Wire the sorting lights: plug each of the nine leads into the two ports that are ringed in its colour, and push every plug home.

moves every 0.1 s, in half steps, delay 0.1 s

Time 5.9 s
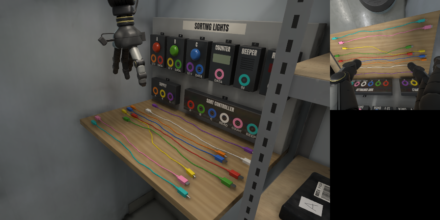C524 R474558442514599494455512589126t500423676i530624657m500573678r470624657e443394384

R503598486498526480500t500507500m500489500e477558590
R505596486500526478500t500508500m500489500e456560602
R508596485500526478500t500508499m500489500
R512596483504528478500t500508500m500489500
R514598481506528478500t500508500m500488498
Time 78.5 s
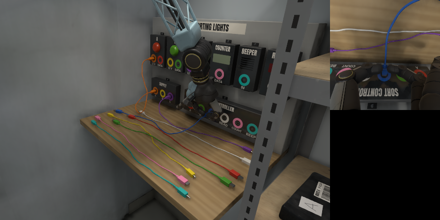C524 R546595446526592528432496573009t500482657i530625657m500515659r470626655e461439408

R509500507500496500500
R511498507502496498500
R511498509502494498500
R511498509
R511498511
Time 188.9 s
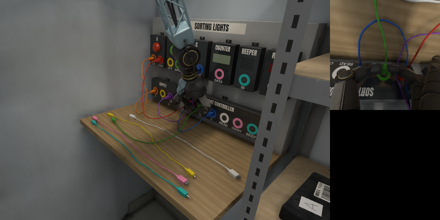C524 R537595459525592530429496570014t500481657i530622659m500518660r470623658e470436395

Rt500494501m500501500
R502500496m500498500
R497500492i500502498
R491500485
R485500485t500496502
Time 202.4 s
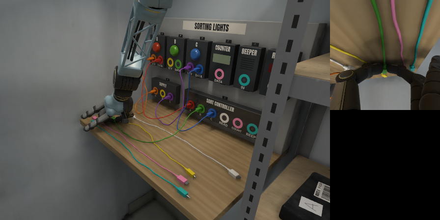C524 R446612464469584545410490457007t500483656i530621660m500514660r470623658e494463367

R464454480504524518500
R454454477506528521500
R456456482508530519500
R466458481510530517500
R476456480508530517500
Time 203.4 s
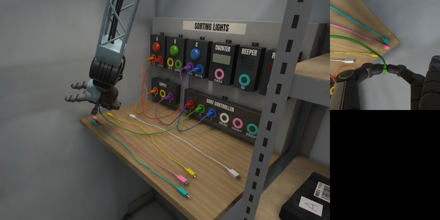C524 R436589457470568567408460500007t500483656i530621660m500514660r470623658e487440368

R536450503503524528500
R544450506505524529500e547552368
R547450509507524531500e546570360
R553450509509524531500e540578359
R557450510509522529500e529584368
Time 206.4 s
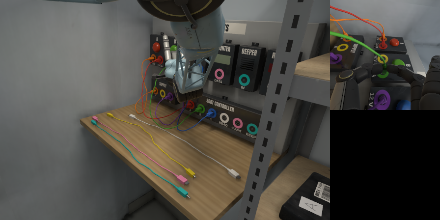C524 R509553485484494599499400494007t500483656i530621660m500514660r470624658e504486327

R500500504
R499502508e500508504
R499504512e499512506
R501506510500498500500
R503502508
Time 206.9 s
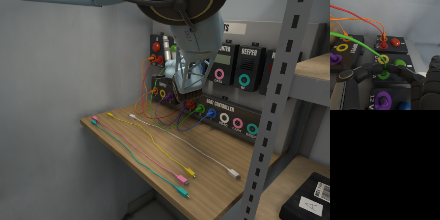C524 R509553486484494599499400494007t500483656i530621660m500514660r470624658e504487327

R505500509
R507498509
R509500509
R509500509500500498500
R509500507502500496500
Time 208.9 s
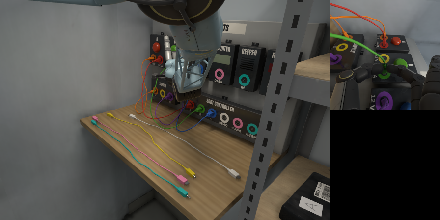C524 R510554487486495599501400495007t500483657i530621660m500514660r470624658e504487329

R498500502500498500500
hold
hold
hold
hold
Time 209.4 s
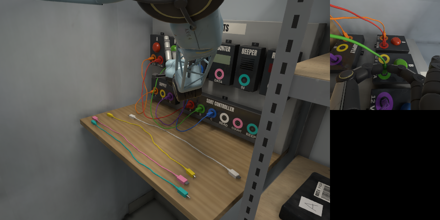C524 R510554487485495599501400495007t500483657i530621660m500514660r470624658e504486329

hold
hold
hold
hold
hold
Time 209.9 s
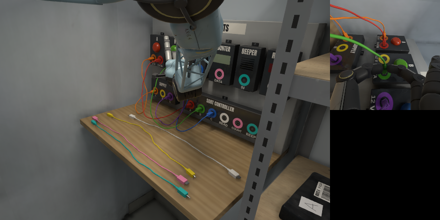C524 R510554487485495599501400495007t500483657i530621660m500514660r470624658e504486329

hold
R502498502502500496500
R504496504503500494500
R505498507503502494500
R507498507502502496500
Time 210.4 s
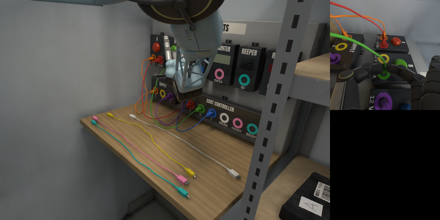C524 R510553488485495599498400494007t500483657i530621660m500514660r470624658e504487329

R507500507505500494500
R509498507505500494500
R511496509505500494500
R513496509505500494500
R513496511
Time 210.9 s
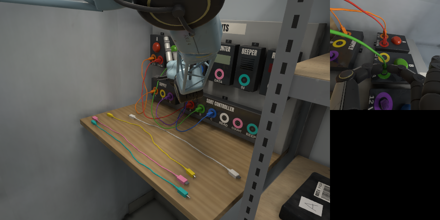C524 R512554489486492599494401492007t500483656i530621660m500514660r470624658e503489331

R500500500500500500500
R498500500498500502500
hold
hold
hold
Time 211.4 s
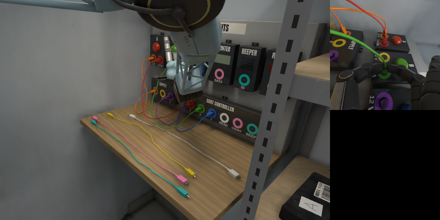C524 R512554489486492599494401492007t500483656i530621660m500514660r470624658e503489331

hold
hold
R500502500500498502500t500513492m500476485r500502498
R500504500498500504500t500504498m500492497r500501499
Rt500499500m500499500r500501500
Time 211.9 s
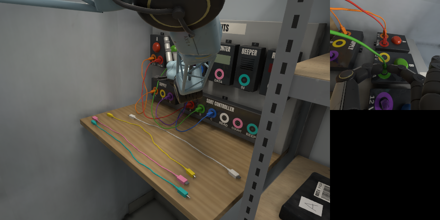C524 R512554489486492599495400491007t500483656i530621660m500514660r470624658e503489331

R500504500m500499500
Rt500499500m500500499r500501499
R498502500t500499499m500500499
R491500493t500496499m500502499
R483498486t500495500m500503500
R478496480t500497500m500502499
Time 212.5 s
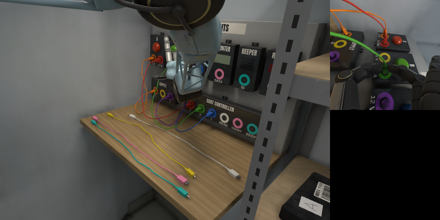C524 R511554489487493599496400493013t500481656i530621660m500517661r470623659e503489330

R480494480t500500501i500501499m500502500
R485496487i500502498
Rt500500501i500503497e501504494
R500500500t500500501
Ri500505496
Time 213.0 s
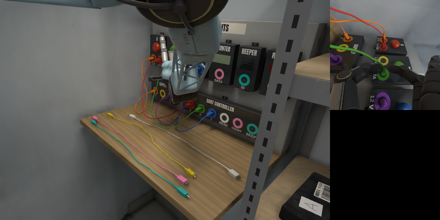C524 R507554485487493599496400493018t500478657i530621661m500520660r470622659e504488326

Rr500503497
hold
Ri500501499
Rt500502500m500498500r500502498
R500500500502500498500t500505500m500495500
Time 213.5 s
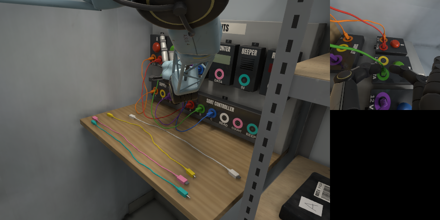C524 R507554485486493599496400493018t500478658i530625657m500520660r470622659e504488326

R500500500502500496500m500495500
R500500500502500496500t500504500m500495500
Rt500503500m500496500
Rt500499500m500499499
Rt500503498i500497502m500493496r500501499
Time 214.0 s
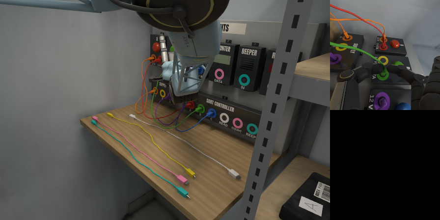C524 R507554485486492599494401491007t500483658i530625657m500513660r470621660e504489326

R504500504t500501500i500500499m500499500r500503497
R507500507t500501500i500501499m500499500
R509500509t500505498i500497503m500493497r500501499
R511498509t500501500i500501500m500500501r500504496
R511498509m500503502
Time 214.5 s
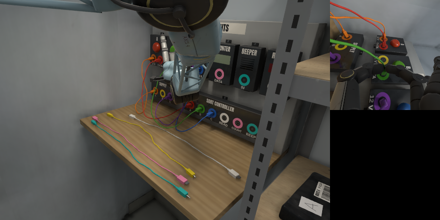C524 R508554486486492599494401491001t500485657i530624657m500509658r470620661e504489327

R511498511m500504502
R513498511t500500501
R515498513t500500502m500501500
R515496513t500499504
R511496511t500498502m500497498r500504496
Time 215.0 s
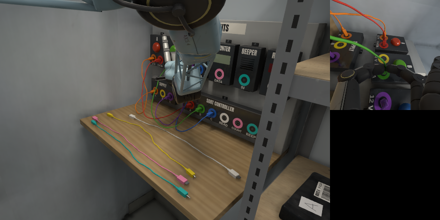C524 R510554487486492599494401491002t500487655i530625657m500513660r470620661e503489329

Rt500500501i500496503m500493497r500501499
Rt500502499i500492507m500491495r500497502
Ri500493506m500492496r500494504
Ri500492506r500494504
Rt500502500i500492506r500497502
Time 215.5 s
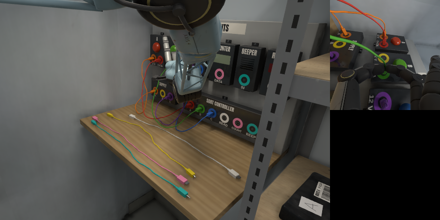C524 R511554488486492599494401491001t500487655i530619662m500511659r470613667e503489330

Ri500492506
Ri500492505r500502499
hold
hold
Ri500496502r500501499
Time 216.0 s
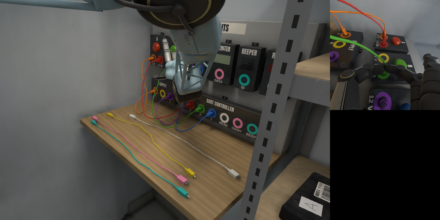C524 R511553488486492599494401491001t500487655i530606671m500511659r470607671e503489330

R504500502t500501500i500499501m500495497r500502498
R500500500t500496502i500509494m500502499r500505496
Rt500491503i500518487m500509501r500517487
R500500498t500490503i500518487m500511501r500516488
R495496485496504498500t500489503i500512490
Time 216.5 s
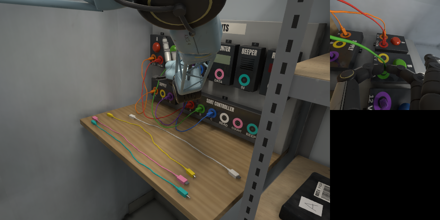C524 R511553488486492599494401491005t500485656i530612667m500513659r470608670e504489329

R485488470492508495500t500493501r500507494e501486448
R456478452485510490500t500498500e500472420
R433476441477512486500
R425478442473508487500r500505496
R433488443473504493500e491452431
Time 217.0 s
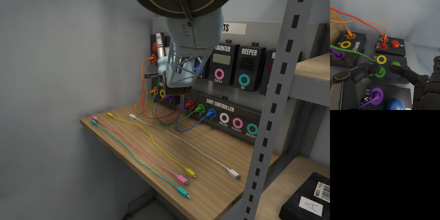C524 R503550479494502600488401502023t500475658i530624657m500522660r470617664e503484315

R447490447474504495500r500505496e489436451
R459494448476506498500r500505495e488408479
R471494451476508498500e485380507
R481496452476510498500r500504496e480368522
R493502445476514498500r500503497
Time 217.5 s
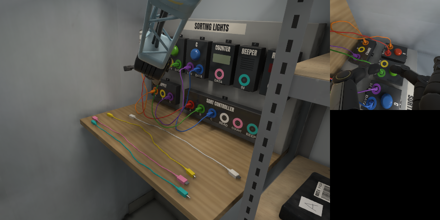C524 R491548465500524597485404524023t500476658i530624657m500522660r470621660e500464305

R504500436476516500500r500503497
R513502429476518500500
R524506416474520501500r500503497
R537508407472524501500r500503497
R546510402470524503500r500503497
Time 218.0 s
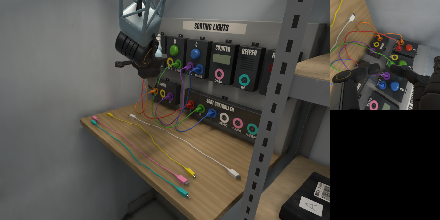C524 R492550448513544589490412545023t500476658i530624657m500522660r470619662e491433310

R551512405469524505500r500503497
R557514407471524505500r500503497
R561516409473524505500
R563518412475524508500
R567522412475526508500
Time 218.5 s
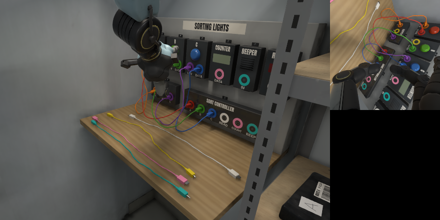C524 R505553423528564571505425566023t500476658i530624657m500522660r470616665e478411313

R571524414473526507500r500506495
R570528418473526507500
R572532423475528510500
R572538425475528512500r500505496
R573542431473528511500r500505496
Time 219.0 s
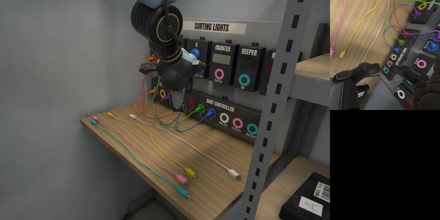C524 R521560401535579549526441576023t500476658i530624657m500522660r470618663e472402321

R570546441473530509500r500505496
R565548454475528510500r500504496
R558550463477528508500
R549548471477526506500
R540546482480524504500
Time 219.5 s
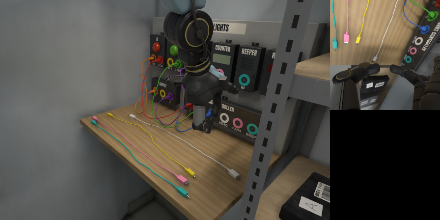C524 R538572385535590524549460577023t500476658i530624657m500522660r470623658e473404342

R535544487480522502500
R535546489480520500500
R533548495480520500500
R530550499480520500500
R530556501478522500500
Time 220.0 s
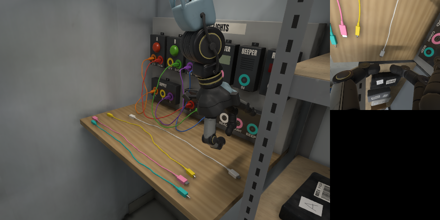C524 R547583380535594503565474571023t500476658i530624657m500522660r470624657e471415371

R532564503476524500500e472602640
R531572511476528502500e480616625
R529580513475530506500e492626598
R523574510481524508500e502610564
R513558507487516507500e506584537
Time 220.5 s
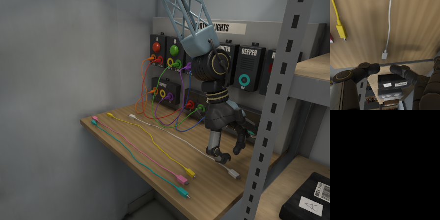C524 R554599381529593478581488558023t500476658i530624657m500522660r470624657e469439399

R506532505494508503500
R500514502
hold
hold
hold
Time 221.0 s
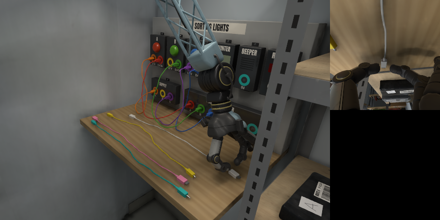C524 R556607381524593471585495552023t500476658i530624657m500522660r470624657e470451404

R498508502500504500500
R496516504500508500500
R496520504
R498518502
R498518500
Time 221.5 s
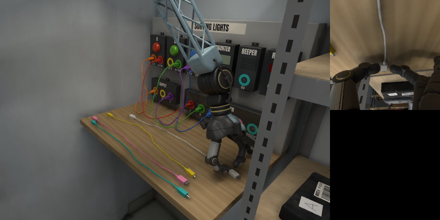C524 R555610382523593470587495549023t500476658i530624657m500522660r470624657e470453405

R500516498
R500510500
hold
hold
Rt500502501m500497500
Rt500504501m500495500
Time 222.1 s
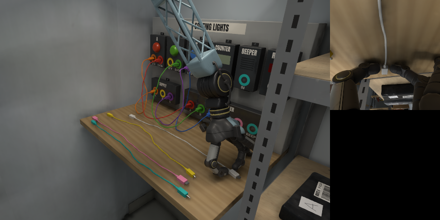C524 R555612382523593470587495549022t500476657i530625657m500522660r470624657e470455405

hold
Rt500503501m500495500
Rt500503501m500495500
Rt500501500i500499501m500495498r500499501
Rt500508495i500496504m500484490r500495505
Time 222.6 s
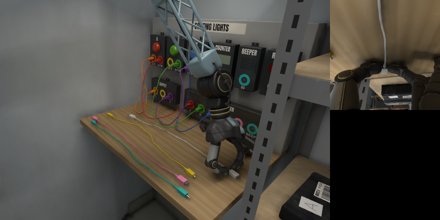C524 R555612382522593470587495549013t500480657i530625657m500516661r470624657e470455405

Rt500515490i500493506m500474481r500493506
Rt500518489i500493506m500472480r500493506
Rt500519489i500492506m500471480r500492506
Rm500470480r500492506
Ri500492506r500492506
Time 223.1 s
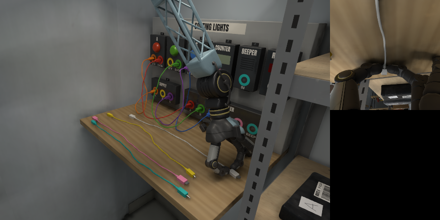C524 R555612382523593471587494549010t500481656i530622659m500515659r470615665e470455405

Rr500492505
Ri500499501r500497502
Ri500509492r500514489
Ri500511490
Rr500515488
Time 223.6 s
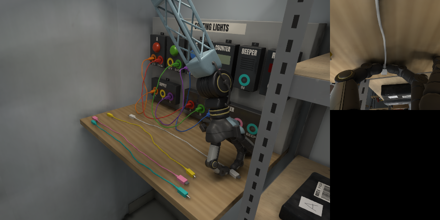C524 R555612382523593471587494549010t500481657i530626656m500515660r470615665e470455405

Ri500502498
Ri500497503
Rr500501499
Ri500497503
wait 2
R494484495502494500500
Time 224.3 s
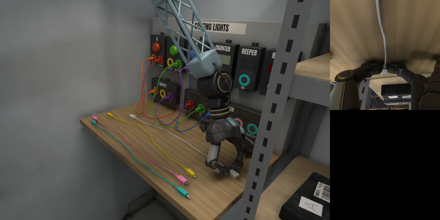C524 R555612382523593470587495549010t500481657i530627654m500515660r470625657e470455405

R487462489502486500500
R474436477506478501500e493412467
R461426468510472503500e498386440
R453422463514468503500e509376408
R448426461518468506500e515378383
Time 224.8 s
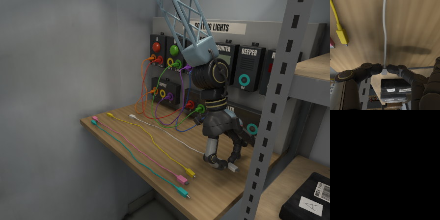C524 R550602378526594477579493561010t500481657i530627655m500515660r470625657e469440399

R445430465517468508500e514388373
R443434466515468510500e511400366
R443438470515468510500e505410366
R438440474513466509500e497420367
R436444480509462509500e490430380
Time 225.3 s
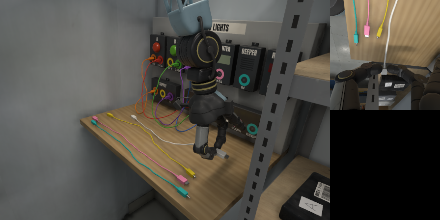C524 R536585370525597497559487580010t500481657i530627655m500515660r470625657e471413369

R435454490505460509500e488444396
R436466500505460507500e488458414
R441478508503462506500e492472435
R446486517501462506500
R451496527502460504500
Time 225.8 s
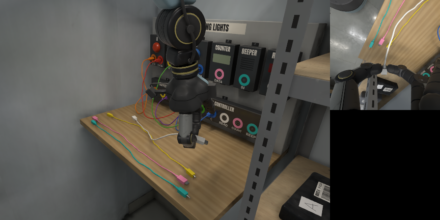C524 R519575369519598509530485594010t500481657i530627655m500515660r470625657e467399347

R456504536502460504500
R466510543500460502500
R473516550500460502500
R482522559500460500500
R496526560498462498500
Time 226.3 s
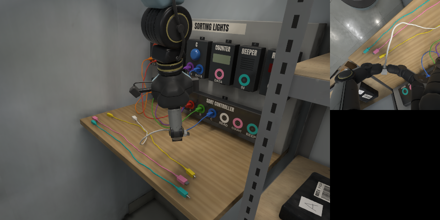C524 R509576379513598514495486599010t500481657i530627655m500515660r470625657e468400344

R510528567498462496500
R523530573499462494500
R541532576501462492500
R555532578501462488500
R567532577502466484500
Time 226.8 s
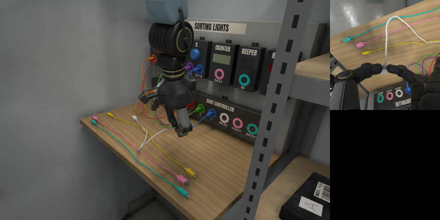C524 R513583396511598517462488592010t500481657i530627655m500515660r470625657e474409352

R575528578502470480500
R579526576504474480500
R583524572506476482500
R586522571506478484500
R590518571505484488500
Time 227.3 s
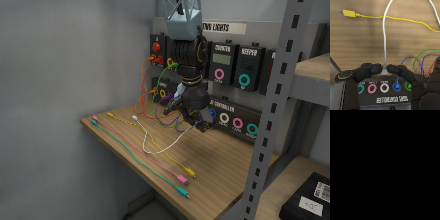C524 R532591415519596522437494578010t500481657i530627655m500515660r470625657e481422361

R587516573503492492500
R580512566503498494500
R561508550
R539504532
R517500514
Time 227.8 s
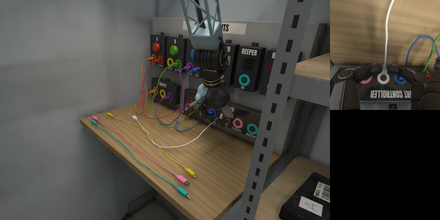C524 R552595432522594525431497572010t500481657i530627655m500515660r470625657e488438363

R504500504
hold
hold
R500500500
R502502504502500496500
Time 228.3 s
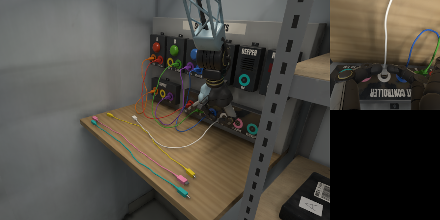C524 R555595434523594526431497573010t500481657i530627655m500515660r470625657e489440363

R503504506
R503502508
R506500505
R508498505
R508500505
